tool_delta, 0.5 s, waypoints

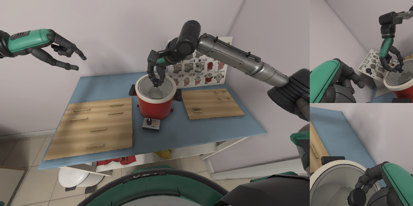R 10 301 364, 0 100 -1, -63 1 78, 28, tips 15 24 124, 24 68 125, 6 68 125, -10 43 56, -22 42 51. L -255 188 320, 51 81 29, -71 59 -38, 17, tips 15 -25 124, 15 -69 125, 7 -44 74, -10 -40 66, -22 -39 59. Base. Head -9 48. Camera 513, 1 79 62, 100 -1 0

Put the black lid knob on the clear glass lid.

R504499499500501630485t503517496i498491498m500491497r500500500l501499500 L500500500500500500499t500500500i500500500m500500500r500500500l500500500 B500500500
